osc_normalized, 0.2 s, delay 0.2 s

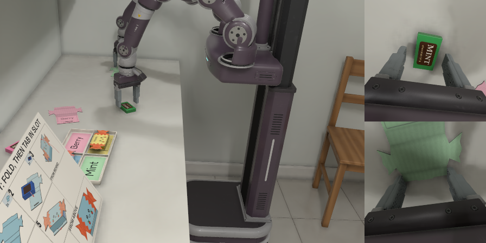R 523 -412 12, 0 -1 -100, 100 -8 1, 79. L 457 71 33, 0 0 -100, 82 57 0, 69. Base. Camera 310 1531 712, -5 -89 -46, -100 2 7

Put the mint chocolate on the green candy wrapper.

[0.000, 0.000, 0.000, 0.000, 0.000, 0.000, -0.44, 0.002, -0.002, -0.026, 0.001, 0.001, -0.005, -0.47, 0.000, 0.000, 0.000]
